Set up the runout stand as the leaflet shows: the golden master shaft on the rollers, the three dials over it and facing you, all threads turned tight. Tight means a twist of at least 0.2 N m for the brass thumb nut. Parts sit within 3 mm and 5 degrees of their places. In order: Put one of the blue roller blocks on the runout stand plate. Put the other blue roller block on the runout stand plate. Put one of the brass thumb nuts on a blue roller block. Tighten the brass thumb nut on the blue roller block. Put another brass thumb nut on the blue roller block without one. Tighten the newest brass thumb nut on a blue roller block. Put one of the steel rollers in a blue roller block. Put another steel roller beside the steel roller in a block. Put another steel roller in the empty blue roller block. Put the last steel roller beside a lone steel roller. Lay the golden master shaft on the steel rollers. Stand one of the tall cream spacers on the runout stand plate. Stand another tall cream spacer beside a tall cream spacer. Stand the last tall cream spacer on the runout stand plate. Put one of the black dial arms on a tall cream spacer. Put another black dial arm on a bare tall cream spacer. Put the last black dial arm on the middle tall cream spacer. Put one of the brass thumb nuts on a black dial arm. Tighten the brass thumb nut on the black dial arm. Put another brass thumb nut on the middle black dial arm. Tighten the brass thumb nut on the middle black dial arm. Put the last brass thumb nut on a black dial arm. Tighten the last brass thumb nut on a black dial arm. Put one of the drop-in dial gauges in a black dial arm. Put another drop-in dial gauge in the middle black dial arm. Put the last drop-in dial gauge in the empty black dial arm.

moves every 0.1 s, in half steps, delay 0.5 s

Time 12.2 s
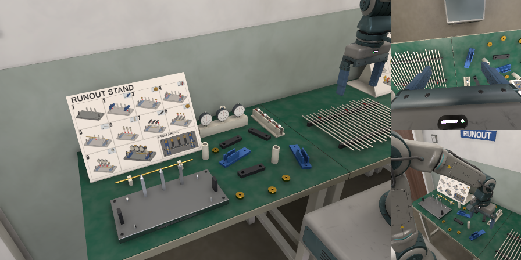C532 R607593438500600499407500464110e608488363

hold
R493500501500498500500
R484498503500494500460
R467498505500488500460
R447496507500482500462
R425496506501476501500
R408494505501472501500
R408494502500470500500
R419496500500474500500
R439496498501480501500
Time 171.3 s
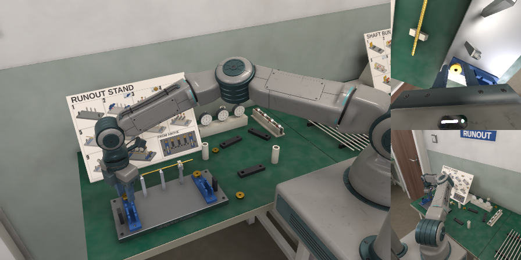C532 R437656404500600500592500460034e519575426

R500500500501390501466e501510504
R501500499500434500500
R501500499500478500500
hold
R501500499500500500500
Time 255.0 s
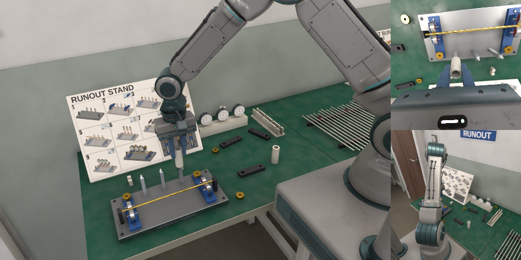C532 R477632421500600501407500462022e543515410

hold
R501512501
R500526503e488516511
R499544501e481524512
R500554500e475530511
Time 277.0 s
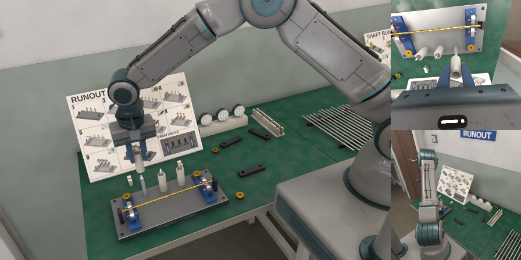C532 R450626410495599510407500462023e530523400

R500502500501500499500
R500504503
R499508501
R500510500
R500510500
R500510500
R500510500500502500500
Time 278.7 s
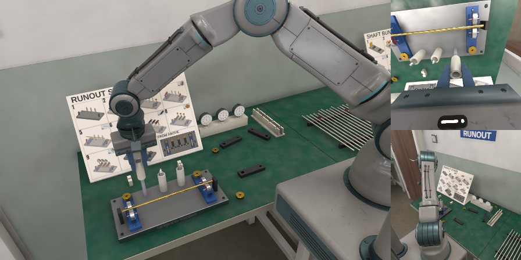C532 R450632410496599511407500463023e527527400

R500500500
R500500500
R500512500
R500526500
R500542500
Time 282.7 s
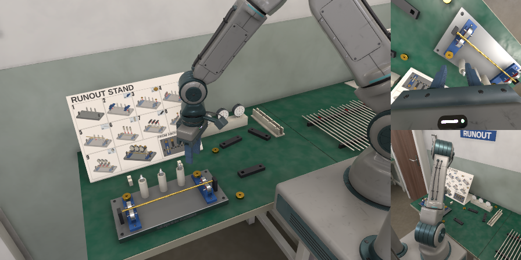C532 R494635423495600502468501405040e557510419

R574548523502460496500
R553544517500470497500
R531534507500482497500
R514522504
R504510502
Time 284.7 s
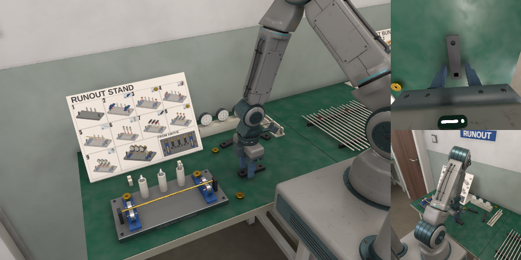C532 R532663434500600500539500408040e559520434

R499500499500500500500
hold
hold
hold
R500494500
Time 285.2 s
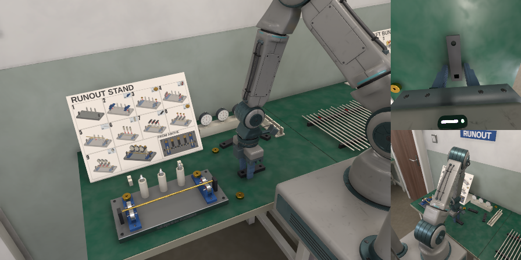C532 R532665434500600500539501408023e557521433

R500484500
R497468500500504500500
R492452497500508500500
R474440491499522501500
R455438486499540501500
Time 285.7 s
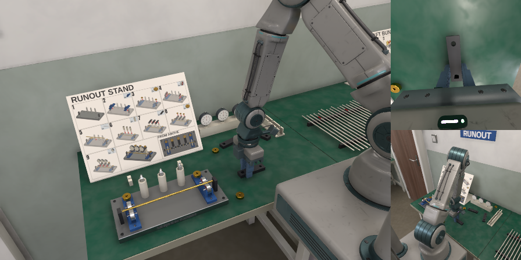C532 R532664434500600500539500408023e557521433

R433444479499558499500
R414452472499572499500
R404456470499580501500
R403458469499582501500e458496462
R403460469499584501500e457500463
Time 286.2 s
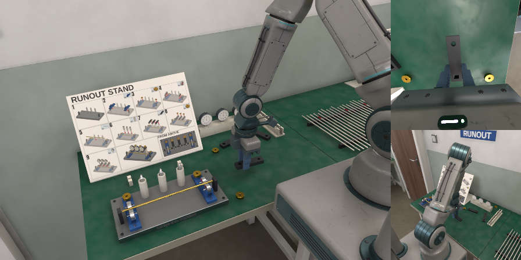C532 R526652432499600500523500403023e566513430

R403462469499584501500
R407464471499580501500
R412470474500576500500
R428484479500562500500
R447496483499544501500
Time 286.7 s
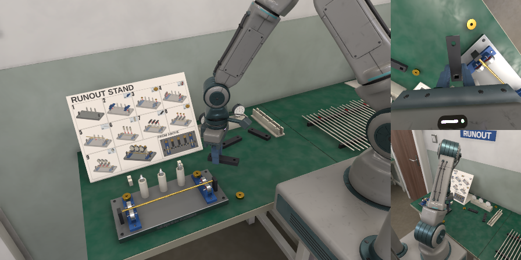C532 R504641425500600500459500409023e558511422

R471506491500526503500
R489510497501512501500
R496508498
R500502500500500500500
R501500501
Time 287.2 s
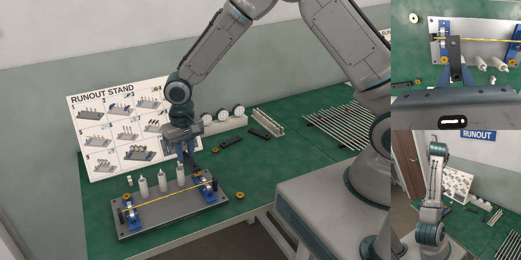C532 R480634418500600499410500457023e544514411

hold
hold
R501502499
R503506497499500499500
R503510497
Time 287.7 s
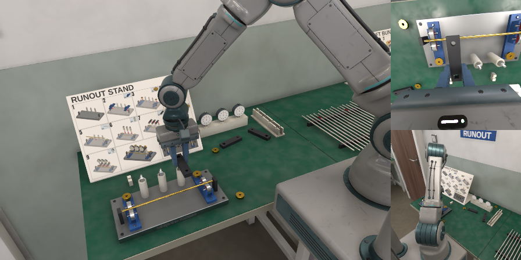C532 R479636418500600500408500462023e542515410

R500510500
R500510500
R500512500
R500512500
R500510500
R500510500
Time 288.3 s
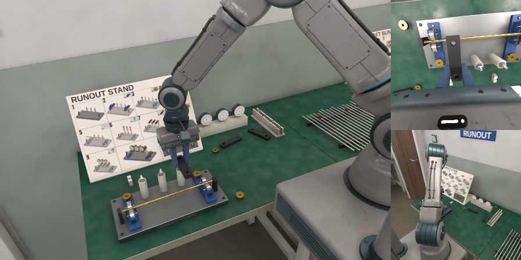C532 R479637417500600499408500462023e541516410

R501510499
R501512499
R500512500
R500510500
R500508500
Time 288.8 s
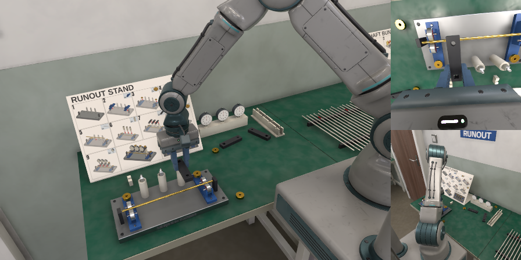C532 R479641418500600499408500462023e540518411

hold
hold
hold
R501500501500500500510
R500500500500500500509
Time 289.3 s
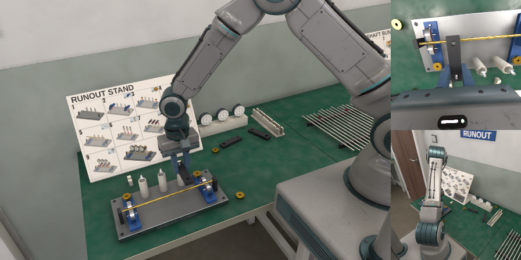C532 R479644417500600499408500462023e538519411

hold
R500500500
hold
hold
R500492500
R503484500
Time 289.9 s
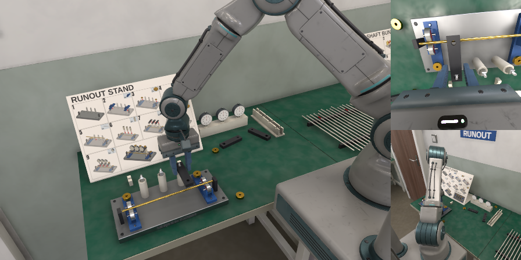C532 R479644417500600499408500462032e538520411

R505468503
R512456511500500500508
R528458526500496500500
R547468541500494500500
R566490559500492500500
R578508573500490500500
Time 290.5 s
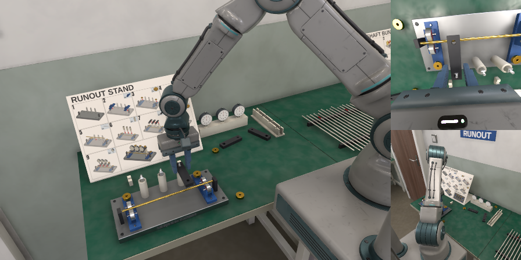C532 R479642418500600499408500462032e539519411

R586518579500488500500e548494545
R587520580501488499500e550498547
R589522579501488499500
R589522579500488500500
R589520579500488500500
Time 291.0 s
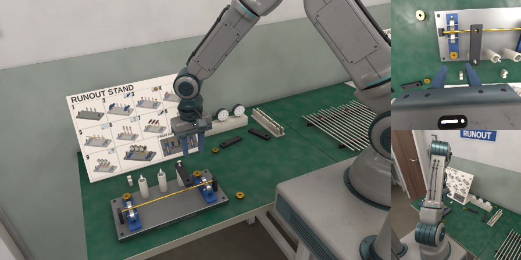C532 R493635430500600499410500456040e551511415

R587520580500488500500
R586522579501488499500
R587522580501490499500
R589520579500490500500
R589520579500488500500
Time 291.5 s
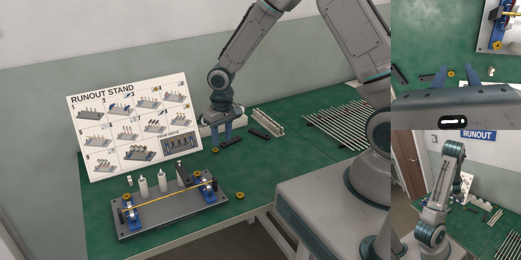C532 R517640451500600499416500446040e565511428

R588522577501488499500
R581524573501490499500e560528540
R567528561500492500500e550530538
R551532545500494500500e534530532
R528528526e514522519
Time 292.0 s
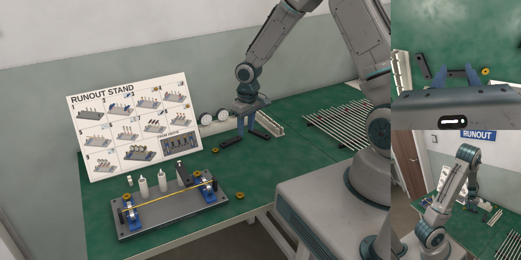C532 R540646472500600499422499437040e580516439

R511520512500498500500
R504510504
hold
hold
hold
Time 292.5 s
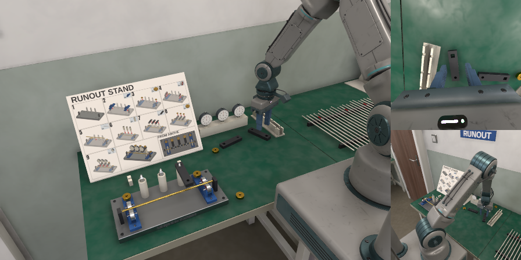C532 R555653486500600499426499432040e590522447

hold
R500510497
R500522497503500500500
R499536499
R497544497
R499538499
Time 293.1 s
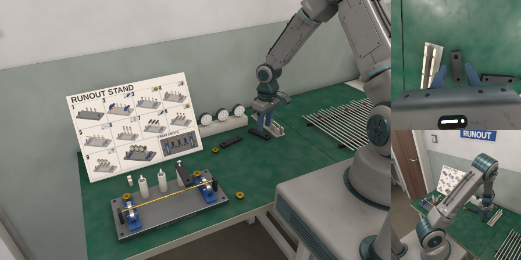C532 R556655487500600499427499432040e591524449

R500524500
R500508500
hold
hold
R500500500500500500460
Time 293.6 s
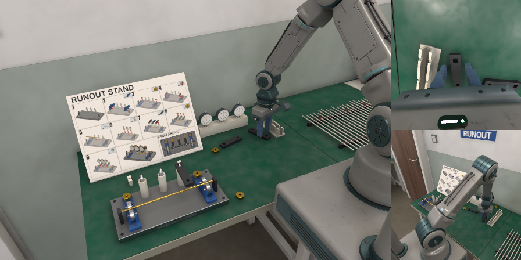C532 R556662486500600500427500432040e588528451

hold
hold
hold
hold
hold
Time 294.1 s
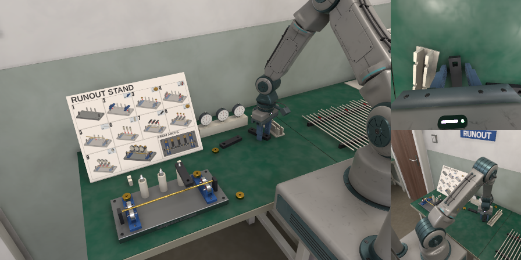C532 R556665486500600500427500432040e587530453

R500494500
R499484499500498500500
R491470492500492500500
R478458482500482500500
R457450466500468500500
R438448451500454500500
R423452440499442499500
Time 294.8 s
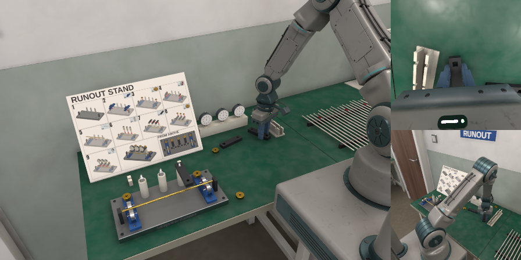C532 R556664486500600500427500432023e587530453

R415456434500434500500
R412460431500432500500
R412464431500432500500
R409466431500432500500e471496488
R409468431500432500500e469500493
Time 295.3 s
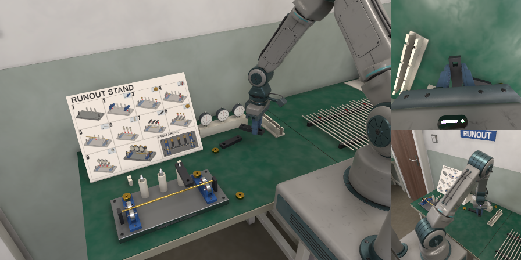C532 R543651476500600500455500411023e585521445

R411470430500432500500e466504492
R409472428500430500500
R408474429500430500500
R408476429500430500500
R406480428499430499500
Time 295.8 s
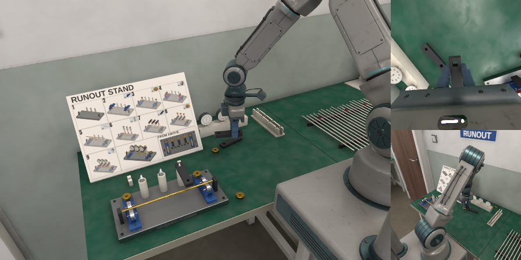C532 R519641458500600500517501401023e577518440

R406482428500430500500
R406484428500430500500
R406486428500430500500
R406488428500428500500e434546492
R406492428499428501500e433550488
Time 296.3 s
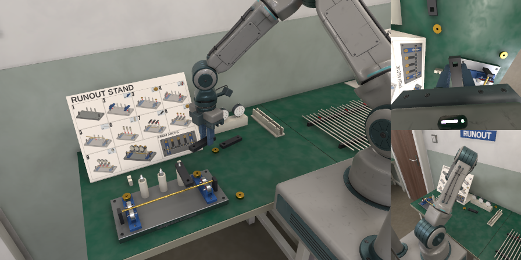C532 R494635439500600500574500432023e564522439

R409496428499430501500e429552477
R413502433501434501500e429552472
R428510443501446501500
R447516459501460501500
R470518476499476501500
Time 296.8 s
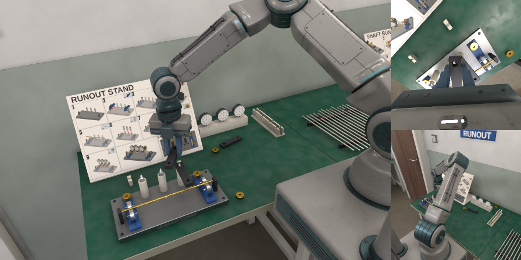C532 R469632420501600500600499493023e546533436

R488516489499488501500
R496510498
R500504500
hold
hold
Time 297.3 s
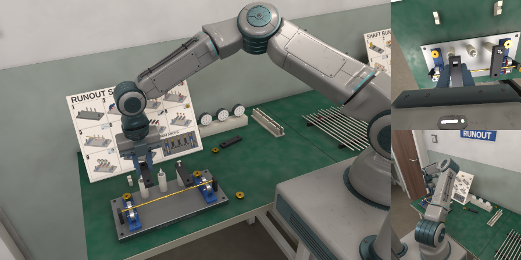C532 R453634407500600500594500535023e533543430

hold
R499502501
R496504501501502499500
R496508501
R497510500
R501510501
R501510501
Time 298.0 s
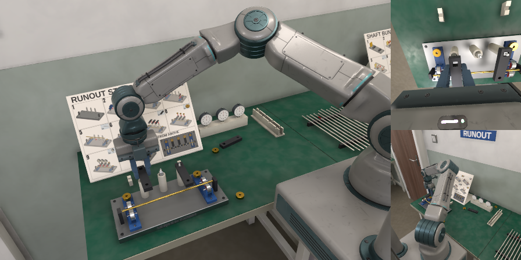C532 R452636406500600500592500538023e531545429

R500510500
R500510500
R501510499
R501512499
R500512500
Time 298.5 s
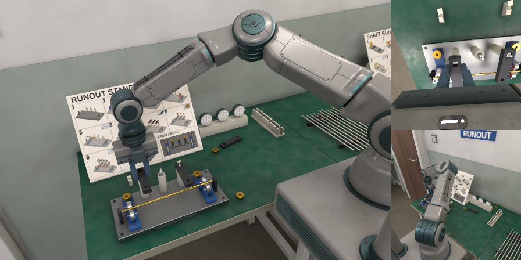C532 R451638406500600501593499537023e530547429

R501512501
R501510501
R501508501
R501506501
hold
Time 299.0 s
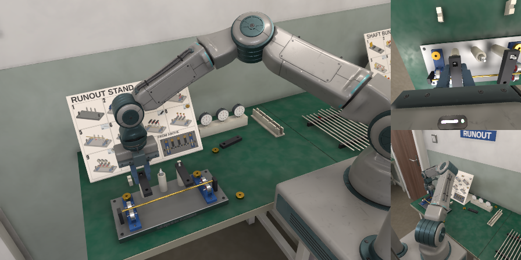C532 R451642406500600501593500537023e529549429

R500500500
hold
hold
hold
hold
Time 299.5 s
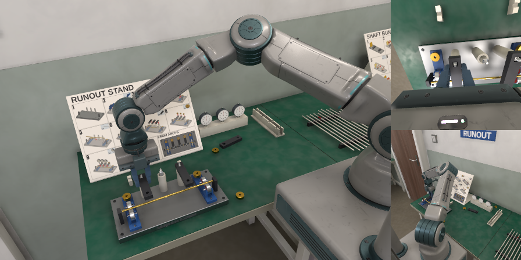C532 R451644406500600500593500537023e529550429

hold
R501500501500500500510
R501500501500500500509
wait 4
R500492500
R500484500
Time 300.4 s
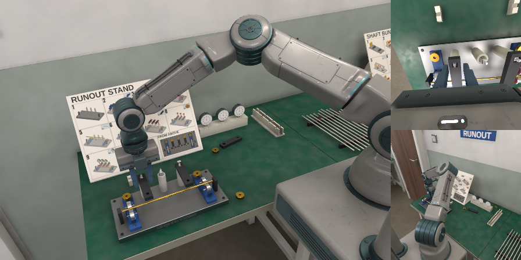C532 R451644406500600500593499537032e529550429

R503468503500502500500
R511454509500504500508
R526450523500512500500
R540454539500522500500
R558468559500534500500
R571484574500542500500
R577496581499544499500e570466539
R580504581499546499500e569474538
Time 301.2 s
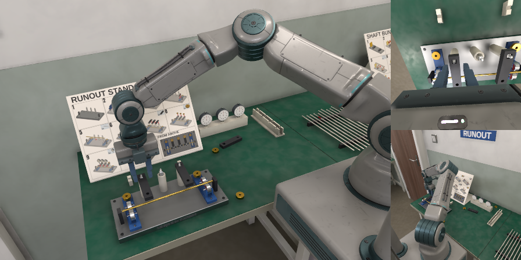C532 R452636408500600501594500535040e533543430

R580510581500546500500
R580512581500546500500
R579516582500546500500
R579522582500546500500
R579526582500544500500
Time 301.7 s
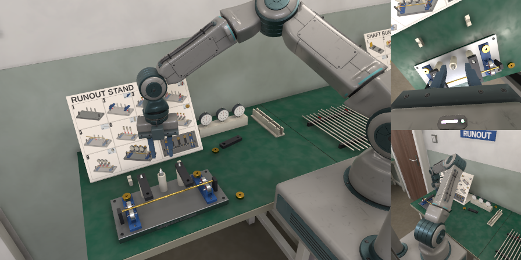C532 R469631425500600500600500501040e550533439

R579528580500544500500
R579532580500544500500e548504524
R578536578500544500500e547510525
R573542576500542500500
R568546571500540500500
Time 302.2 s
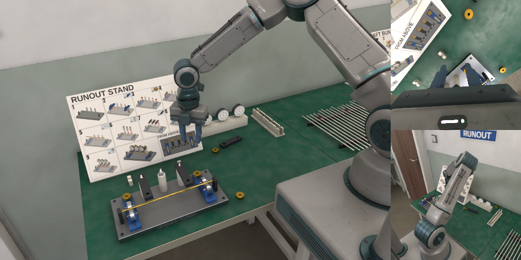C532 R491635447500600500591500459040e566527444

R556546557500532500500
R541544543500524500500
R525534526501514499500
R511524512501506499500
hold
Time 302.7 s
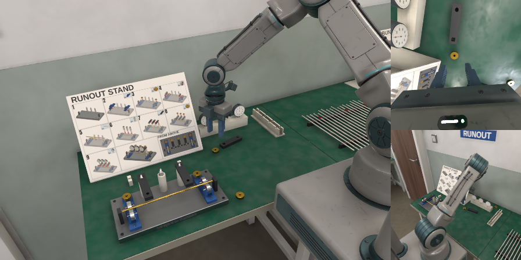C532 R509644466500600500570500429040e576529449

R500504500
hold
hold
R500510500
R500522500
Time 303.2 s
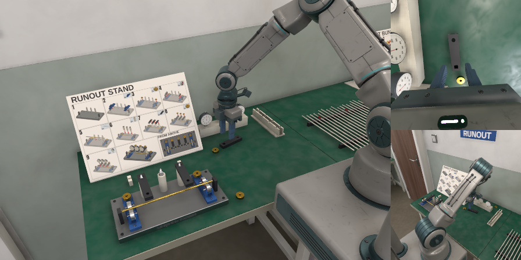C532 R519655476500600500555500417040e579534454

R500536500499498501500
R500544500
R500538500
R499522501
R500510500
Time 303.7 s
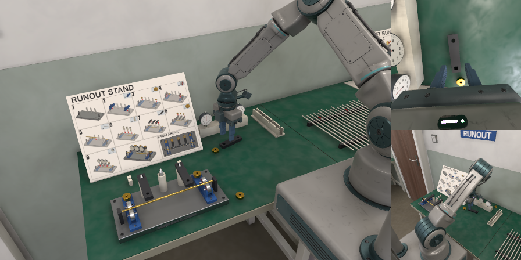C532 R519657476500600500555500417040e578536454

hold
hold
R500498500500500500460
hold
hold
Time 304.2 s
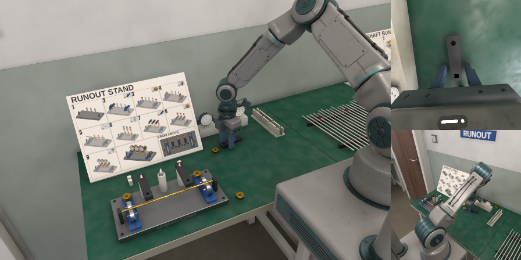C532 R519665476500600499556500417040e576541456

hold
hold
hold
R500494500
R499486499
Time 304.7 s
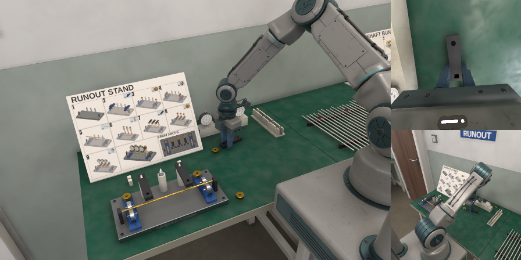C532 R519665476500600499556500417023e576541456

R495470491500506500500
R487456482500514500500
R472446466500526500500
R459440451500538500500e477454465
R447440437500548500500
R439444428500556500500
R436450423499560499500
R434452423500562500500
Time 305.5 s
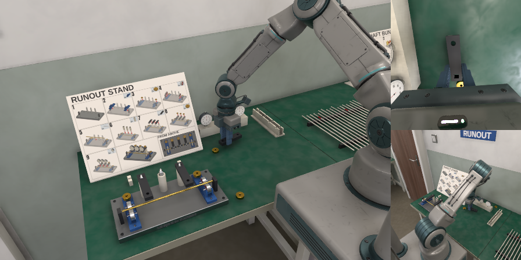C532 R518659474499600500552500414023e576536454

R434456422499562501500
R433460418499562501500
R430466418500564500500
R430470418500566500500
R430476415499566501500
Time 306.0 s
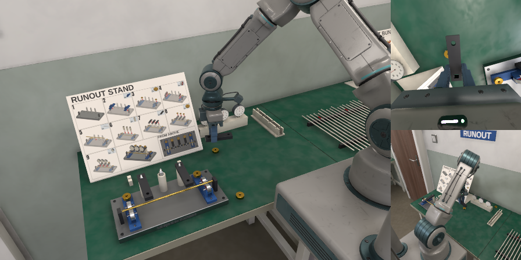C532 R503644458500600500509500400023e565524441

R431480417499566501500
R433488418499564501500e451508448
R435496421499562501500
R447508435500550500500
R460516452500536500500
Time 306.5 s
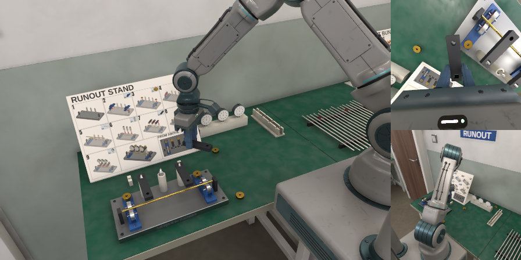C532 R483634434500600500446500416023e548517421

R477518475499522501500
R492516491499510501500
R499508499
hold
R500498500500500500500
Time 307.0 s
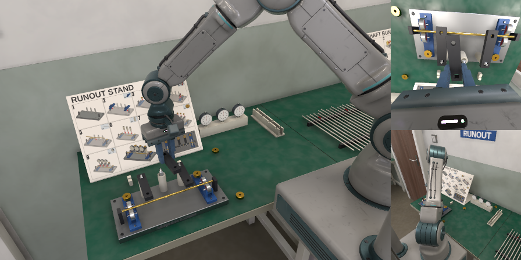C532 R467633414500600500411500455023e536520409

hold
R500500500
R500504500501502499500
R503508500
R503510500
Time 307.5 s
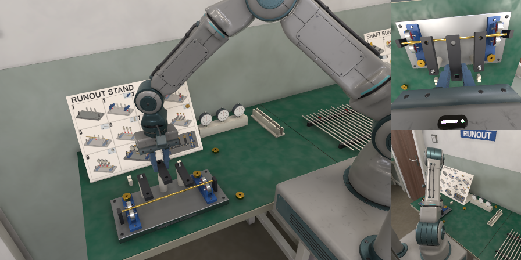C532 R465636412500600500408500462023e534522408

R503510500
R500510500499500499500
R500510500
R500512500
R501510501
R501510501
